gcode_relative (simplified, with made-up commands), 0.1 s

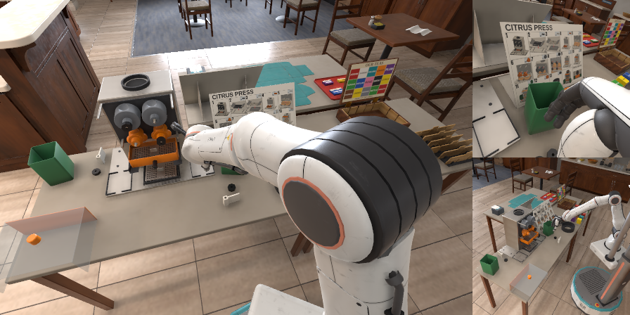R 517 451 191, 9 30 -95, 93 -36 -3, 62, tips 21 25 177, 34 108 178, 9 108 178, -14 57 93, -31 56 85. Base. Camera 15 185 827, 63 23 -74, 34 -94 0

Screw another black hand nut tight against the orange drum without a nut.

G91 G1 X5.5 Y-14.6 Z-8.4 A-4.3 B1.0 C4.3 S62.1
